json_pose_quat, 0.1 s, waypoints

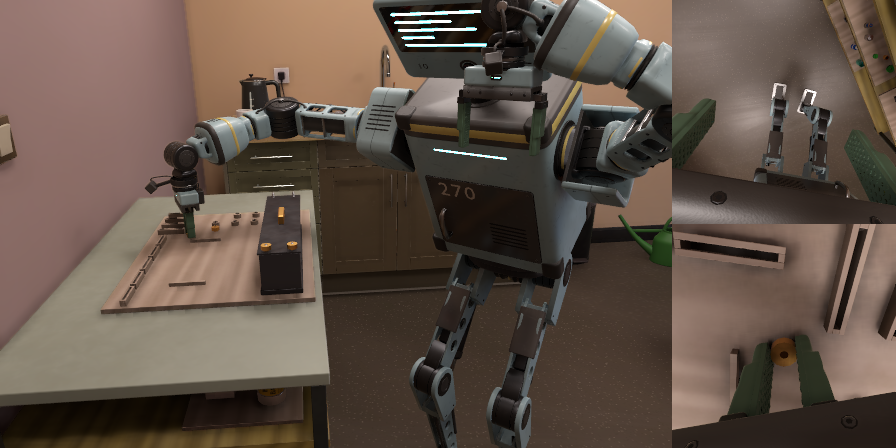R 434 -673 28, 0 -1 -100, -45 -89 0, 20. L 401 161 353, 0 0 -100, 0 -100 0, 110. Base. Camera 1254 519 546, -72 -60 -34, -63 78 -3
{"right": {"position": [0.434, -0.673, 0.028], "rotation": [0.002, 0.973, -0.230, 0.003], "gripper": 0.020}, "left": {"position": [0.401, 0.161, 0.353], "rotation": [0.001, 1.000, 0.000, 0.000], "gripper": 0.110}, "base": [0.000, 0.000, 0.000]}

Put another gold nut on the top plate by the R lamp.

{"right": {"position": [0.433, -0.673, 0.033], "rotation": [0.003, 0.973, -0.230, 0.002], "gripper": 0.000}, "left": {"position": [0.401, 0.161, 0.354], "rotation": [0.001, 1.000, 0.000, -0.001]}}
